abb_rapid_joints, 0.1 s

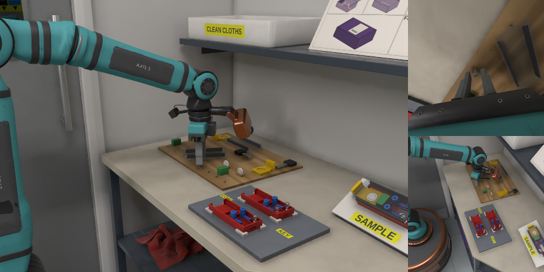R joints 2 -4 115 0 69 44, 598 -15 37, 0 0 -100, 72 69 0, 23. Camera -48 -973 482, 54 78 -31, 82 -57 -2
MoveAbsJ [1.7,-3.7,114.7,0.2,68.9,44.2], vmax, fine, tool0;
g_MoveTo 23.2;

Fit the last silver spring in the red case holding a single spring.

MoveAbsJ [1.7,-3.6,114.6,0.2,69.0,44.2], vmax, fine, tool0;
g_MoveTo 8.2;
